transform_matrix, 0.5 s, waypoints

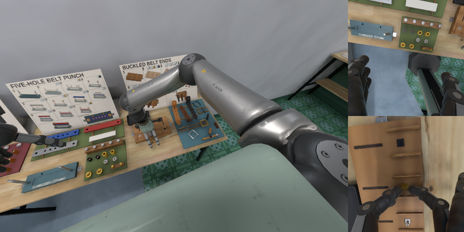R 505 -28 46, 4 -17 -99, -100 8 -6, 12, tips 0 -17 145, 23 94 136, 0 12 146, -23 97 134. L 399 339 346, 0 0 -100, 0 -100 0, 126, tips 0 76 145, 23 -74 147, 0 -74 147, -23 -74 147. Base. Head -22 54. Camera 123 -25 707, 54 -22 -81, -37 -93 0
right matrix: -0.088 -0.995 0.045 0.505 -0.983 0.080 -0.166 -0.028 0.162 -0.059 -0.985 0.046; gripper: 0.012; thumb: 0.000 -0.017 0.145; index: 0.023 0.094 0.136; middle: 0.000 0.012 0.146; ring: -0.023 0.097 0.134
left matrix: 1.000 0.000 -0.003 0.399 0.000 -1.000 0.000 0.339 -0.003 0.000 -1.000 0.346; gripper: 0.126; thumb: 0.000 0.076 0.145; index: 0.023 -0.074 0.147; middle: 0.000 -0.074 0.147; ring: -0.023 -0.074 0.147
base: 0.000 0.000 0.000
head: -0.384 0.943

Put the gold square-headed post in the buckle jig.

right matrix: -0.090 -0.995 0.053 0.505 -0.982 0.079 -0.174 -0.028 0.169 -0.068 -0.983 0.055; gripper: 0.016; thumb: 0.000 -0.016 0.145; index: 0.023 0.096 0.135; middle: 0.000 0.017 0.147; ring: -0.023 0.098 0.133
left matrix: 1.000 0.000 -0.002 0.400 0.000 -1.000 0.001 0.339 -0.002 -0.001 -1.000 0.347
head: -0.381 0.944
